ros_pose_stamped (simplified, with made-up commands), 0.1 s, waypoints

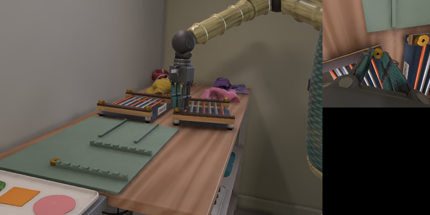R 649 -228 81, -1 0 -100, 97 -23 -1, 24. Base. Camera 147 862 366, 46 -86 -24, -88 -48 5
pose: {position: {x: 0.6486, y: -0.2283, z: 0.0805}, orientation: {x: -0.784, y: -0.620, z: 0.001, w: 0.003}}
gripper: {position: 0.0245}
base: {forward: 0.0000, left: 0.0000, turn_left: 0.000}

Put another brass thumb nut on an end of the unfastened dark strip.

pose: {position: {x: 0.6471, y: -0.2276, z: 0.0782}, orientation: {x: -0.811, y: -0.586, z: 0.000, w: 0.001}}
gripper: {position: 0.0150}
